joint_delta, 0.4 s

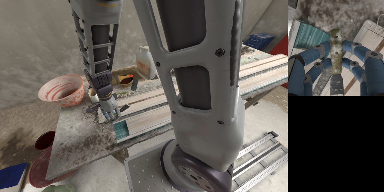R joints -32 21 131 12 32 -6, 607 229 91, -11 6 -99, 88 47 -6, 16, tips 19 -15 146, 18 17 147, -18 16 147, -18 -15 146. Torso joints 371. Base. Camera 299 162 560, 62 -24 -75, -36 -93 0

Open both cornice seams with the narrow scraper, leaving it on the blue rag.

R575495476439524259485t500527486i500460476m500463478r500538477 B500500500
